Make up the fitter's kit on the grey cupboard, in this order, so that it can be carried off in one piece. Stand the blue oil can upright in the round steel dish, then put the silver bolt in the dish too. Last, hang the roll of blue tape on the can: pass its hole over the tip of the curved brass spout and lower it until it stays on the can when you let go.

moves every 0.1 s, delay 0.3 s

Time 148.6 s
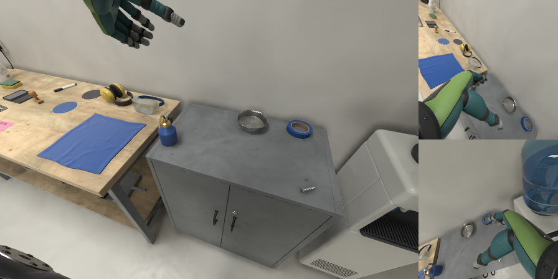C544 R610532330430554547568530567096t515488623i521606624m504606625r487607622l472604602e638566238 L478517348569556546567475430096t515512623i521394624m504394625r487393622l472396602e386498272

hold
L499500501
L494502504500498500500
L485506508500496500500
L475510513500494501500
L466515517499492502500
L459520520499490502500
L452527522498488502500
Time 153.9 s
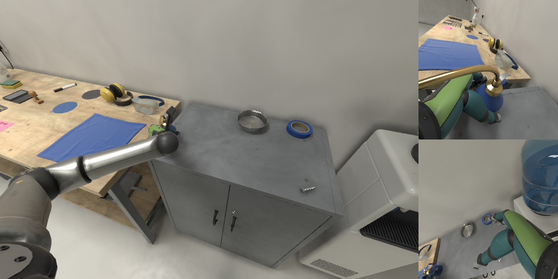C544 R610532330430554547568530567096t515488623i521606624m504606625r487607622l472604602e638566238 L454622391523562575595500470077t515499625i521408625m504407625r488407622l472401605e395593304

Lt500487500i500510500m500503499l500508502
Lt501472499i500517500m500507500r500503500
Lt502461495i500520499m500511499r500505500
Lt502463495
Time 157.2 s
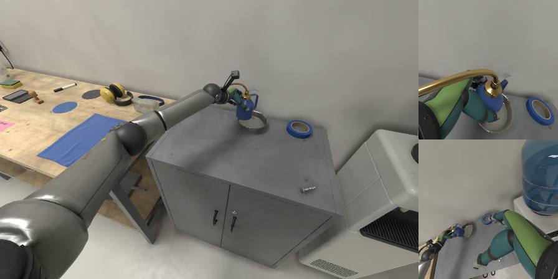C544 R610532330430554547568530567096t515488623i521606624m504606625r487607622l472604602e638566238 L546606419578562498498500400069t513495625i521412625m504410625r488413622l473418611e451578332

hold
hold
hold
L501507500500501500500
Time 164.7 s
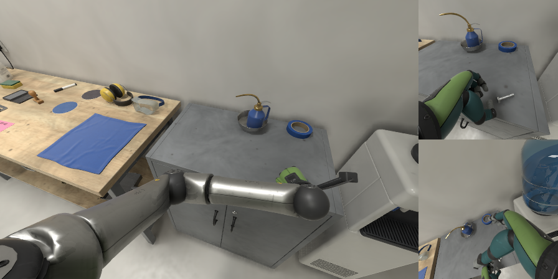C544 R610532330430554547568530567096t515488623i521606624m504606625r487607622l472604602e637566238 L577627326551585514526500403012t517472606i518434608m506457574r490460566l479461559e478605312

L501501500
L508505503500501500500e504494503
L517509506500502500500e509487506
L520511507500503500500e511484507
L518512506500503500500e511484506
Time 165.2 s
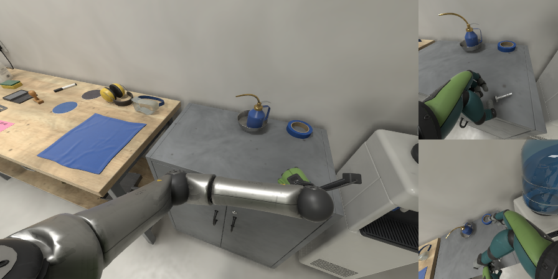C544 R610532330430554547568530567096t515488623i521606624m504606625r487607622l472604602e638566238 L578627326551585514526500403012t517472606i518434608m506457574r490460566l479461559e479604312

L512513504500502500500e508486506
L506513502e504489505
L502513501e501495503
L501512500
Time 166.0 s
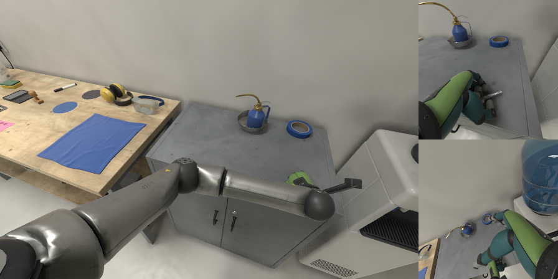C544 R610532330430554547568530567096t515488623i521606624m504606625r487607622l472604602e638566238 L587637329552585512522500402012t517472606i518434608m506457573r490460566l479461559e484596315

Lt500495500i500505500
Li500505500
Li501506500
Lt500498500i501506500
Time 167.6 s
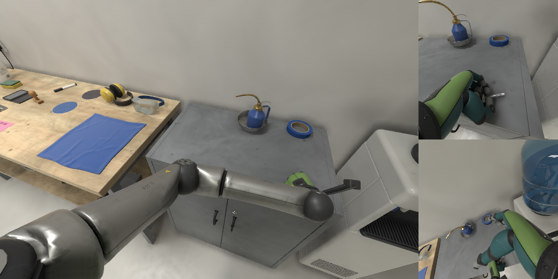C544 R610532330430554547568530567096t515488623i521606624m504606625r487607622l472604602e638566238 L587638329552585511522500402000t518466606i521446608m506457570r490460562l479460556e484597315

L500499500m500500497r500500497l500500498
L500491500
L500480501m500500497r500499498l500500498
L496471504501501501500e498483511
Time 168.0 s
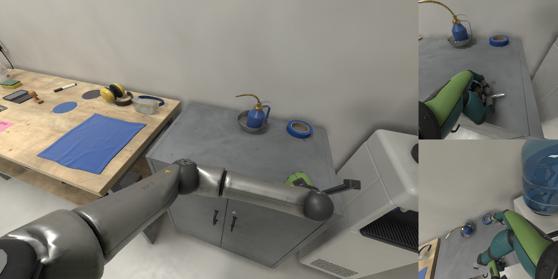C544 R610532330430554547568530567096t515488623i521606624m504606625r487607622l472604602e638566238 L587638329552585511522500402000t518466607i521446608m506457566r490460559l479460554e484597315

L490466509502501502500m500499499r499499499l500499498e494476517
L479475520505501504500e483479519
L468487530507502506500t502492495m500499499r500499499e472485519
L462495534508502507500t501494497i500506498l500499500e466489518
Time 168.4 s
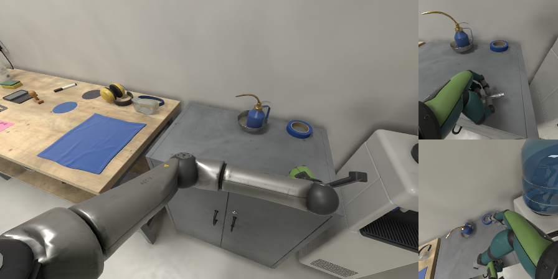C544 R610532330430554547568530567096t515488623i521606624m504606625r487607622l472604602e638566238 L585627331551585512521502402000t517466607i521447608m506456563r490459557l479459552e483590320

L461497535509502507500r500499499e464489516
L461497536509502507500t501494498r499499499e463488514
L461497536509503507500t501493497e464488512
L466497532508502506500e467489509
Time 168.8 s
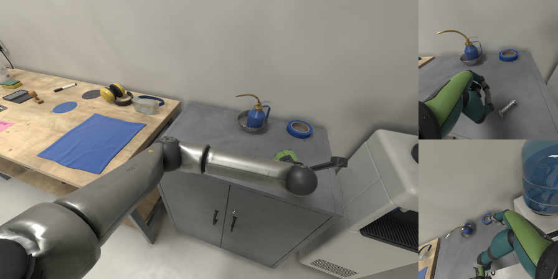C544 R610532330430554547568530567096t515488623i521606624m504606625r487607622l472604602e638566238 L567623347542588523516517403000t517461605i520451606m506455562r490458556l478458551e469585327

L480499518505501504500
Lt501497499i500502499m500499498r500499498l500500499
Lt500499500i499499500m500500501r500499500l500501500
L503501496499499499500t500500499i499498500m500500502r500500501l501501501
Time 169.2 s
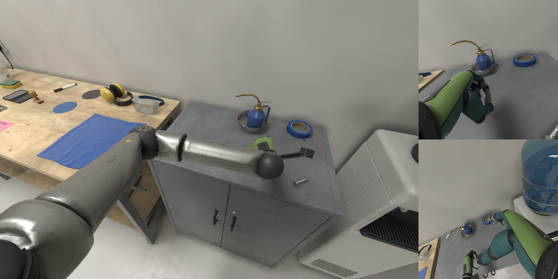C544 R610532330430554547568530567096t515488623i521606624m504606625r487607622l472604602e638566238 L555622358536588530512527405000t517461606i520451607m506455562r489457556l478458551e456580331

L509503488497497497500t500504500i499493501m500501506r500501504l501502503
L517505478494495495500t500509502i498487501m500500506r500502508l501502504
L524507469492492493500t500511502i498485501m500501506r500501505l501502507e528515490
L527508464490491491500e532516487
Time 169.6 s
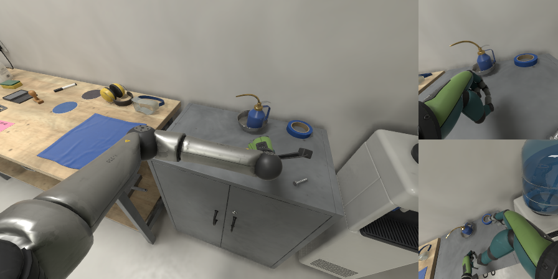C544 R610532330430554547568530567096t515488623i521606624m504606625r487607622l472604602e638566238 L557622356537588529514525404000t517462605i519448607m506455564r490457557l478459552e458582330

L528509461490491491500t500503499m500500505r500500502e533518484
L525508466491492492500i500500499m500500504e530517483
L521506473493493493500r500500502l500500501e523513486
L513504482495495496500i500501500r500500502
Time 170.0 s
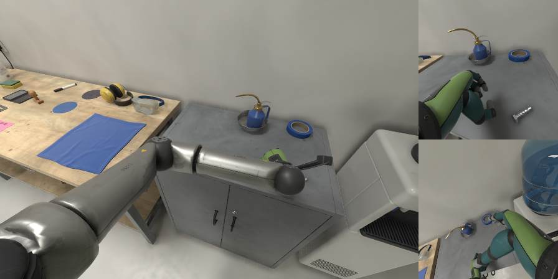C544 R610532330430554547568530567096t515488623i521606624m504606625r487607622l472604602e638566238 L570626339546586521530508405013t517473607i517433608m506456572r490459563l479461559e471589325

L506502491498498498500m500500501
Lr500501501
hold
hold
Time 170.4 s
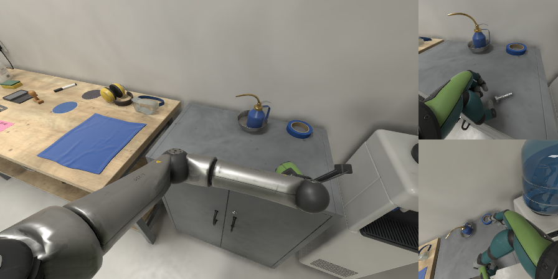C544 R610532330430554547568530567096t515488623i521606624m504606625r487607622l472604602e638566238 L575627332549585519536500407012t517473606i517434608m506456574r490459565l479461559e478593320

L509504504
L518509507
L520512508
L516512507
L510512504
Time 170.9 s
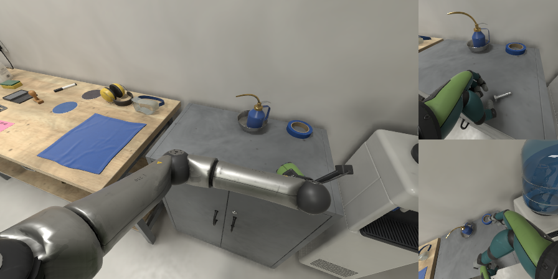C544 R610532330430554547568530567096t515488623i521606624m504606625r487607622l472604602e638566238 L578629333549585519536500407012t517472606i517434608m506456574r490460566l479461559e481593319

L506513502
L502513501
L500512500
L500507500e500500500
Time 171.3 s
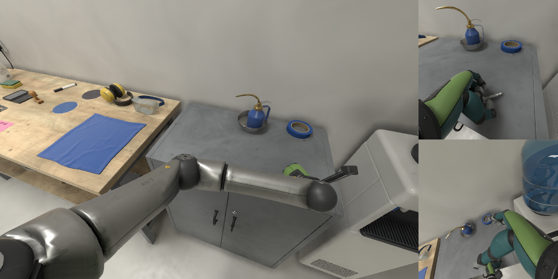C544 R610532330430554547568530567096t515488623i521606624m504606625r487607622l472604602e638566238 L583634336549585519536500407012t517472606i517434608m506456574r490460566l479461559e485594316

L500504500
hold
hold
Lt501495500i501505500
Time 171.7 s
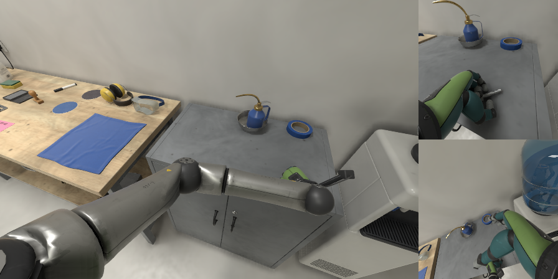C544 R610532330430554547568530567096t515488623i521606624m504606625r487607622l472604602e638566238 L584638336550585519536501407012t517472606i517434608m506457573r490460566l479461559e485595316

hold
Lt500496500i500505500
Lt500498500i500505500
Li500501500
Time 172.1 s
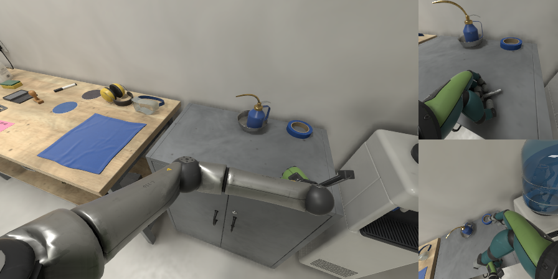C544 R610532330430554547568530567096t515488623i521606624m504606625r487607622l472604602e638566238 L584638336549585519536501407007t518469606i518438608m506457573r490460566l479461559e485595316

Lt500498500i500500499
Lt500497500
Lt500496500
hold
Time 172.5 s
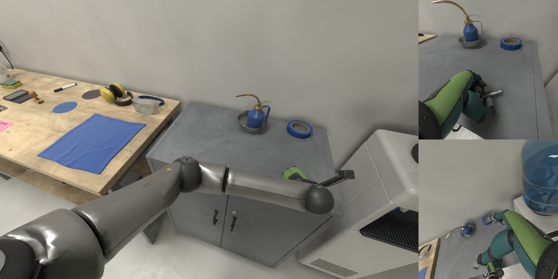C544 R610532330430554547568530567096t515488623i521606624m504606625r487607622l472604602e638566238 L584638336549585519536501407003t518466606i518440608m506457573r490460566l479461559e485595316

Lt500497500
hold
hold
L500503500499499500500t500499500
Lt500499500
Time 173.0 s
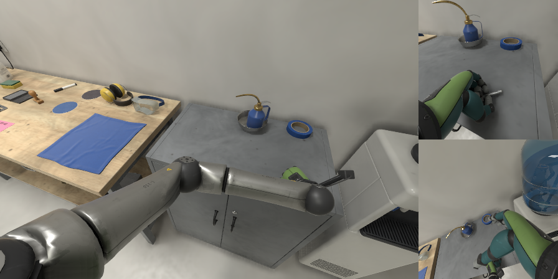C544 R610532330430554547568530567096t515488623i521606624m504606625r487607622l472604602e638566238 L584638336549585519536501407000t518462607i518439608m506457573r490460566l479461559e485595316

Lt500497500
hold
Lt500501499
Lt500499498i500502499m500500501
Lt500496497i501505498m500500498r500500497l501499498
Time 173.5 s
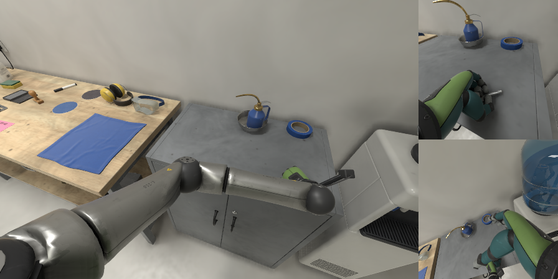C544 R610532330430554547568530567096t515488623i521606624m504606625r487607622l472604602e638566238 L584638336549585519536500407000t518460607i518439608m506457573r490460566l479461559e486595316

Lt501493496i502507497m500500497l501500497
Lm500500497r500500497l501500497
Li501507497m500500497r500500497l501500497
Lm500500497
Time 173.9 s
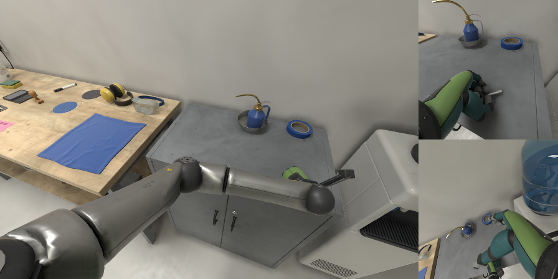C544 R610532330430554547568530567096t515488623i521606624m504606625r487607622l472604602e638566238 L584638336549585519536500407000t518461606i519440607m507456571r490460564l479461558e486595316

Lm500500497r500500497l500500498
Li501507496m500500497r500499497l500500498
hold
Lm500500497r500499497l500499498
L499499500
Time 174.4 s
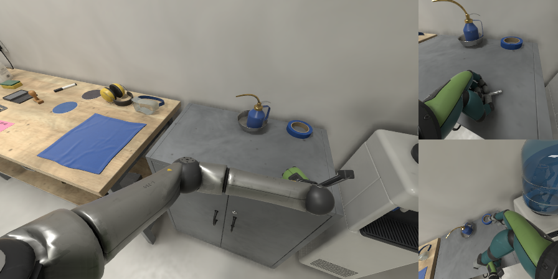C544 R610532330430554547568530567096t515488623i521606624m504606625r487607622l472604602e638566238 L584638336549585519536500407000t518460606i519440608m507456566r490460559l479461554e486595315

L499495500
L500489500t500495498i501506497m500499499r500499499l500499499
L500484500t499497498i500504498
L499478501t499498499i500503499m500499501l500499500
L496472503501501501500r500499501e498481512
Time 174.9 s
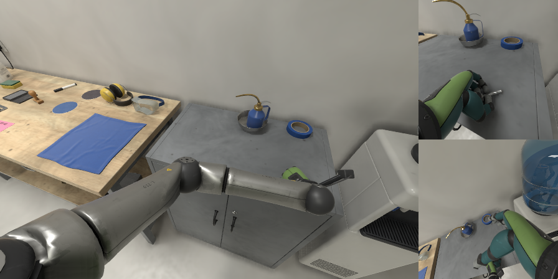C544 R610532330430554547568530567096t515488623i521606624m504606625r487607622l472604602e638566238 L584637336549585519536500407000t518460606i518440608m507456563r490459557l478460552e485594316

L487474511503502503500t501497498m500500502e490477517
L475482522506503505500t501496498i501503498l501500501e478482519
L466490529508504507500t501497498e469488519
L463495532508505508500e464489518
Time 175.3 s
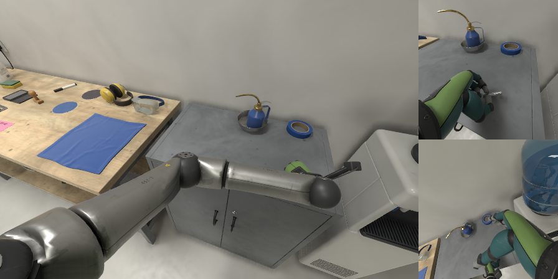C544 R610532330430554547568530567096t515488623i521606624m504606625r487607622l472604602e638566238 L582626337549585520535501406000t517461606i518441608m507455564r490458557l478459552e483588320

L462496533509505508500r500501500e463488516
L461497534509505508500e462488514
L461497533509505508500e462488512
L461498533509505508500e462487510
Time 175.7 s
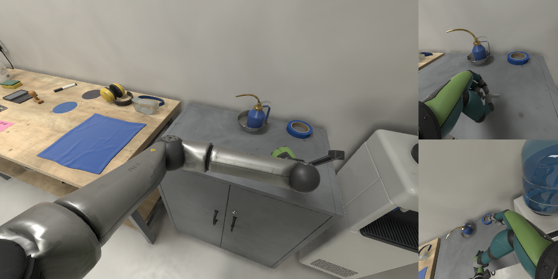C544 R610532330430554547568530567096t515488623i521606624m504606625r487607622l472604602e638566238 L567623350541587527528515405000t518461606i519441608m507455565r490457557l479459552e469583328

L462497533508505508500e463487507
L461497533508504508500e464488505
L462497533509504508500t500496498e465488503
L464498534509505508500t500497499e467488501
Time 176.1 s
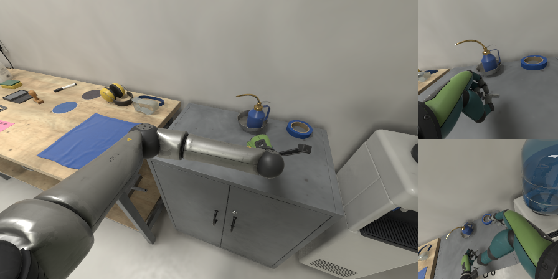C544 R610532330430554547568530567096t515488623i521606624m504606625r487607622l472604602e638566238 L550621364533587536518531407000t518461606i519441607m507455565r490458558l479459552e452577332

L468498536509505507500t500496498e471489500
L472498539508504507500e477491499
L478497543508503507500e485492500
L486497544507503505500t501496498e495494500
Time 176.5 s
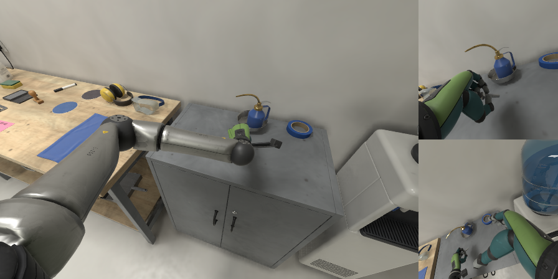C544 R610532330430554547568530567096t515488623i521606624m504606625r487607622l472604602e638566238 L532620381524585546506546412000t517461606i519441607m507455565r490458558l479459552e438572333

L494498545506503504500i500504498r499499499e504496501
L502499545506502503500t501495497i500505498m500500499l500500499e514498502
L511499543505501502500t501494497e524501503
L517498540504501501500t501493496i501506497m500500498e531503502
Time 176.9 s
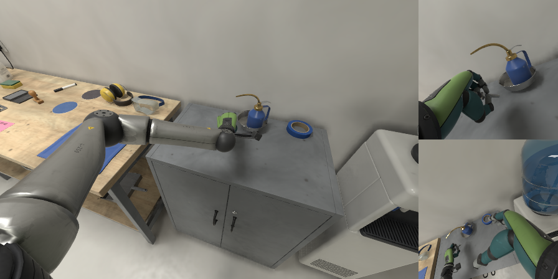C544 R610532330430554547568530567096t515488623i521606624m504606625r487607622l472604602e638566238 L525619398520582553498554416000t518461606i519441607m507455565r490458558l479459552e435569333

L521498539t501492496i501507496r500500499e537503501
L524499538502500500500e543504499
L523499532
L518499524502500500500r500499499
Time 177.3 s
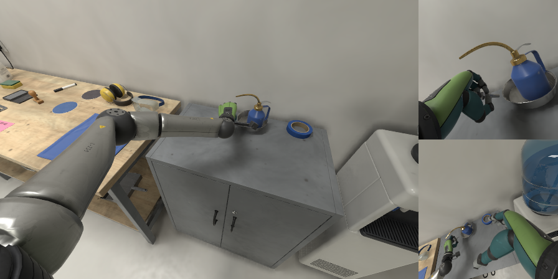C544 R610532330430554547568530567096t515488623i521606624m504606625r487607622l472604602e638566238 L529619417518580558494559420000t518461606i518441608m507455563r490457557l478459551e447570334

L512499515
L507500507
L503500502500499499500t501494497i501506497
Lt501496498i501504498
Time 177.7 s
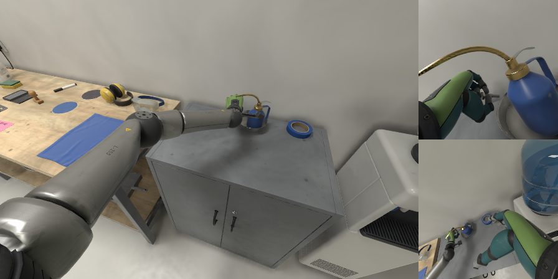C544 R610532330430554547568530567096t515488623i521606624m504606625r487607622l472604602e638566238 L537619430518578559494561421000t518461606i518440608m507455563r490457556l478459551e462572332

Lt501497498i501503498m500500501r500500501
Lt500497498m500500502r500501501l500500501
hold
L504505499497501499500r500501501
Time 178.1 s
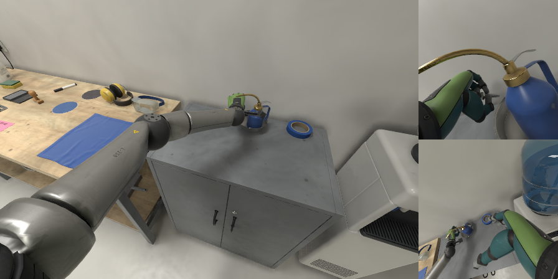C544 R610532330430554547568530567096t515488623i521606624m504606625r487607622l472604602e638566238 L538619431518578560495561421000t518461606i518441608m507455563r490457556l478459551e464572332

L510512498492503497500
L513517498489504497500
L511517498489503497500
L509514498491502498500t500495498i500504498
